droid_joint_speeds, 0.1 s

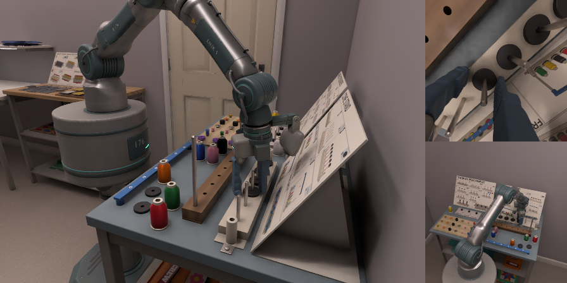R joints 23 54 79 8 42 37, 661 -240 39, 11 5 -99, 90 42 12, 50. Torso joints 236. Base. Camera 716 -834 395, -27 89 -37, 95 30 1

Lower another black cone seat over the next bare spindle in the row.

[-0.01, -0.20, -0.01, -0.03, 0.20, 0.05, 0.44, 0.000, 0.000, 0.000, 0.00]
